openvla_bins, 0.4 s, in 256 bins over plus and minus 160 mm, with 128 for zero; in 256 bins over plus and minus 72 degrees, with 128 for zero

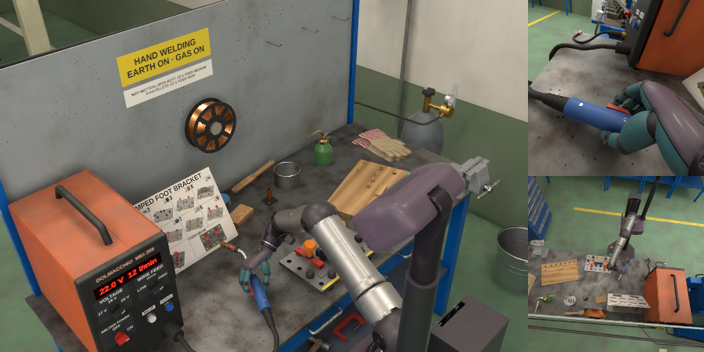R -22 366 1744, 6 99 13, -90 11 -41, 34, tips 19 24 125, 23 78 126, 2 68 126, -13 62 120, -27 67 109. Base. Camera 1332, -5 -82 -57

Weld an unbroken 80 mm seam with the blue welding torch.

129 143 138 144 126 133 52 125 122 131 128 134 130 128 127 128 128 128 128 128 128 128 128 128 128
